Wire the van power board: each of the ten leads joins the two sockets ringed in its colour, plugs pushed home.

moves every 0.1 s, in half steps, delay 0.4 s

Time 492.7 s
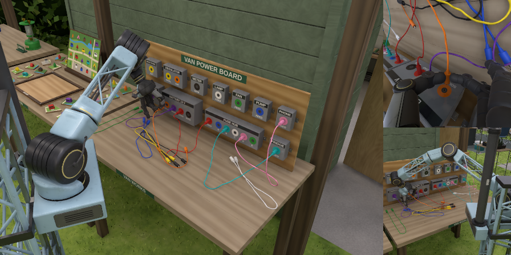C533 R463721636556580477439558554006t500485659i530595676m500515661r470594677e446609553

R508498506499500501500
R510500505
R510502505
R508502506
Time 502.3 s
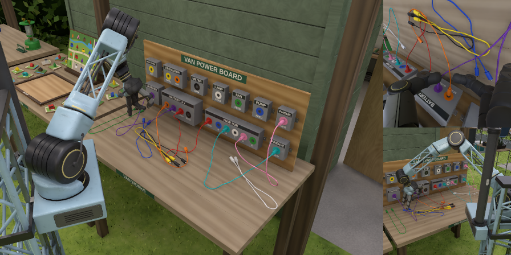C533 R448712622555582481437555554022t500476658i530624658m500522660r470625657e440589544

R515504513501500499500e508516506
hold
R503500500
hold
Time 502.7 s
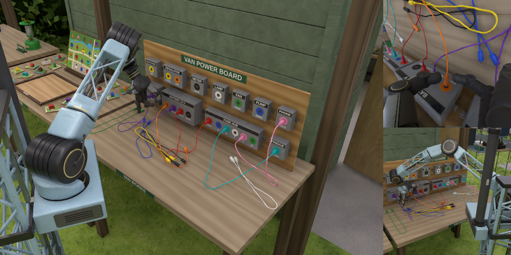C533 R457715635556580478439558554022t500476658i530624658m500522660r470624657e439602552

R503504500
R511514498
R519526494
R520530492
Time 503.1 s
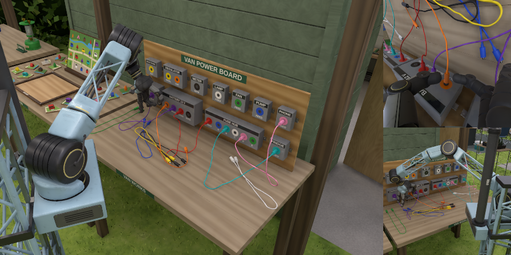C533 R459716637556580478439558555022t500476658i530624658m500522660r470625657e440604553

R517526492
R512514495500500500500
Rr500499501
hold
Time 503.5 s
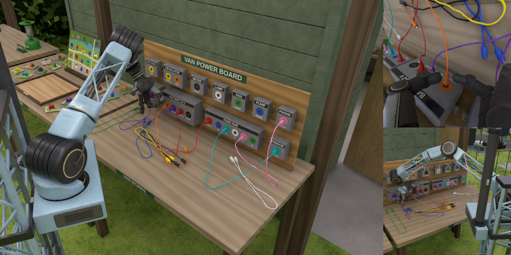C533 R461719637556580479439557555022t500476658i530624658m500522660r470625656e442605553

hold
R501500501t500502500i500501499m500498500
Rt500502499m500496499r500499501
Rt500508496i500498502m500487494r500494505
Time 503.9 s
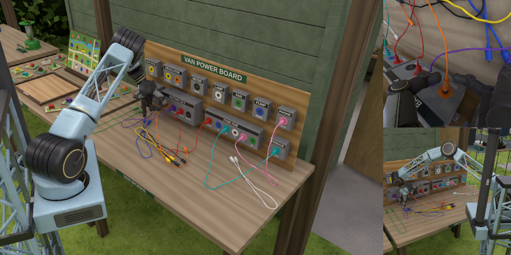C533 R464722636556580479439557555022t500476658i530624658m500522660r470625656e443606553

Rt500500499i500502498m500499500r500499501
Rt500506497i500499500m500492496r500496503
R503500500t500498502i500503497m500502503r500502498
Rt500502502i500503497m500498502
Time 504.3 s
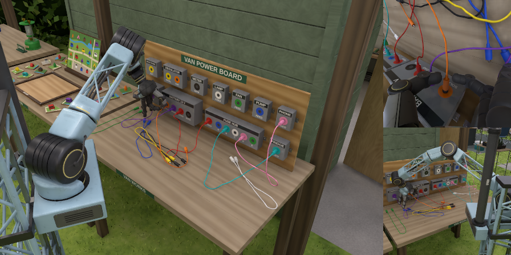C533 R464722636556580479439557555018t500477658i530623659m500519660r470625656e443606553

Rt500503502m500499503
Rt500505501m500497501
Rt500505500m500495500
Rt500505500m500495500
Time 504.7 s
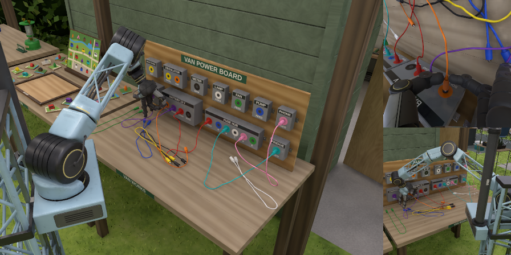C533 R464722636556580479439557555009t500481656i530620661m500514658r470623658e443606553

Rt500504500m500495500
Rt500499500m500499500
Rt500508494i500502498m500486491r500497503
R500500500t500517488i500499501m500473480r500495505
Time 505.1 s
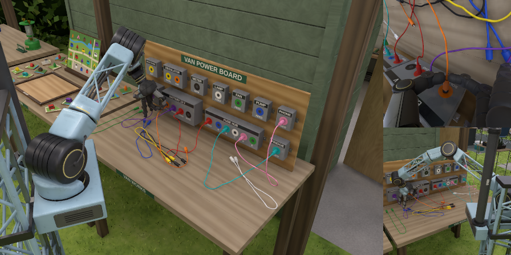C533 R464722636556580479439557555002t500485658i530621661m500511660r470625656e443606553

Rt500523483i500495504m500465471r500493506
Ri500493505r500493506
Rt500524483i500492506r500492506
Rt500525482i500492506r500492506
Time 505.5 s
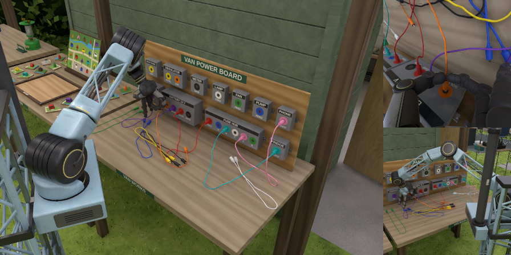C533 R464722636556580479439557555000t500486658i530620661m500509660r470624657e443606553

Ri500492505m500465471r500492506
Rt500526480i500495503r500492505
Ri500498501r500492505
Ri500496502m500465471r500492505
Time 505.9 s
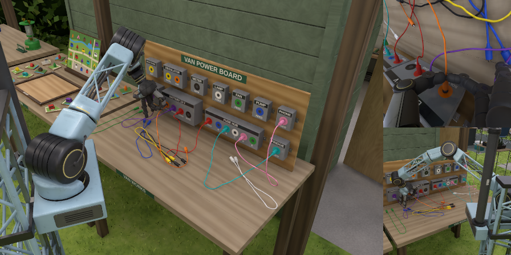C533 R464722636556580479439557555000t500486659i530612667m500509661r470617664e443606553

Rr500492505
R501496501i500495502r500492505
R497494503i500496502r500492505
R497490506t500526479i500495502
